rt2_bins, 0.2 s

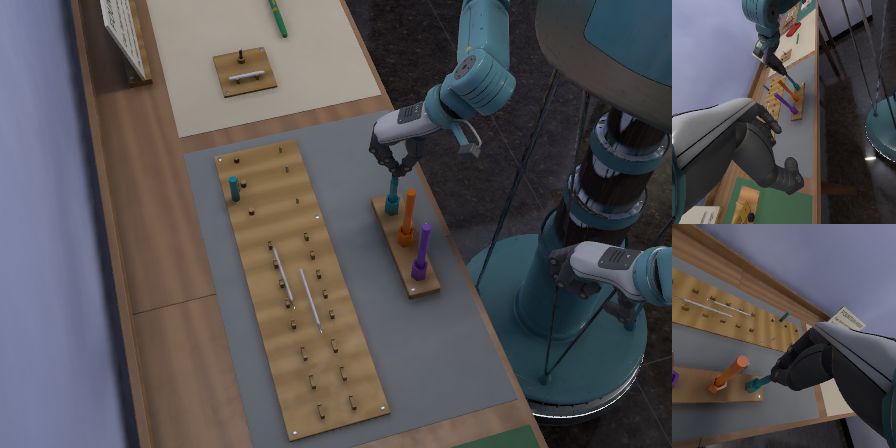R 342 -251 126, 0 1 -100, 42 -91 0, 0, tips 15 39 124, 20 43 123, 4 56 126. L 421 100 206, 0 0 -100, 0 100 0, 29, tips 16 -17 107, 16 -77 108, 6 -44 75. Base. Camera 1018 160 1097, -45 -35 -82, -62 79 0

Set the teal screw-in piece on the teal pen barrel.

0 128 129 128 128 128 125 255 128 128 128 128 128 128 128 128 128 128 128 128 128 128 128 178 128 128 128 128 128 128 128 128 128 128 128 128
